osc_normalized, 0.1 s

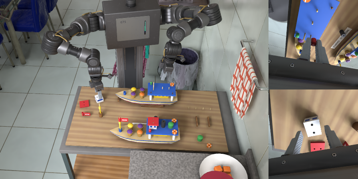R 411 -270 72, 0 0 -100, 97 26 0, 55. L 489 117 221, -2 -21 -98, 100 -10 0, 13. Base. Camera 1683 -233 1328, -71 11 -70, 16 99 -1

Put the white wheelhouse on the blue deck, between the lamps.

[0.000, 0.000, 0.000, 0.000, 0.000, 0.000, 0.01, 0.021, -0.108, -0.075, 0.003, -0.005, 0.055, 0.99, 0.000, 0.000, 0.000]
